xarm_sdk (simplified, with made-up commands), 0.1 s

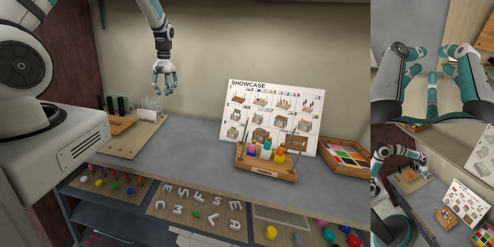R 624 -69 235, -1 -2 -100, 73 68 -2, 43, tips 0 -29 147, 28 -9 146, 17 24 147, -17 24 147, -28 -9 147. Base. Camera -138 -354 486, 87 19 -46, 25 -97 6
arm.set_servo_cartesian([624.0, -68.8, 235.0, -178.9, 0.4, 133.0])
arm.set_gripper_position(229)
arm.move_thumb(0.0, -29.3, 146.9)
arm.move_index(27.5, -8.8, 146.5)
arm.move_middle(17.2, 23.7, 146.8)
arm.move_ring(-17.1, 23.9, 146.9)
arm.move_little(-27.7, -8.8, 146.6)
base.move(0.0, 0.0, 0.0)

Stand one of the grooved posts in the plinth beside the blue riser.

arm.set_servo_cartesian([635.9, -6.5, 236.9, -179.3, 0.3, 136.0])
arm.set_gripper_position(227)
arm.move_index(27.9, -8.9, 146.6)
arm.move_middle(17.6, 23.9, 147.2)
arm.move_ring(-17.0, 23.8, 146.9)
arm.move_little(-28.0, -8.9, 146.8)
